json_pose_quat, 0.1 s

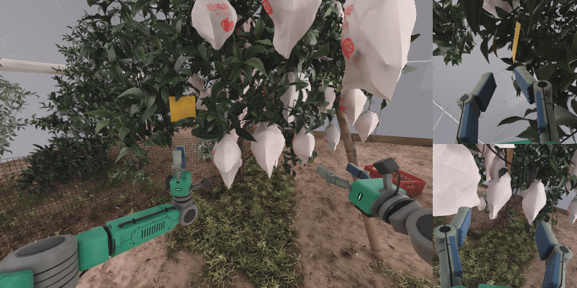R 555 -326 861, 99 14 8, 14 -99 0, 80. L 617 111 889, 0 0 100, 100 -6 0, 27. Base. Head 0 18. Camera 136 -2 1070, 95 0 -31, 0 -100 0
{"right": {"position": [0.555, -0.326, 0.861], "rotation": [0.053, -0.675, -0.047, -0.734], "gripper": 0.080}, "left": {"position": [0.617, 0.111, 0.889], "rotation": [0.687, 0.000, -0.001, -0.727], "gripper": 0.027}, "base": [0.000, 0.000, 0.000], "head": [0.000, 0.313]}

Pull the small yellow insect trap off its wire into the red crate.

{"left": {"position": [0.618, 0.111, 0.893], "rotation": [0.690, 0.000, 0.000, -0.724]}, "head": [0.002, 0.314]}
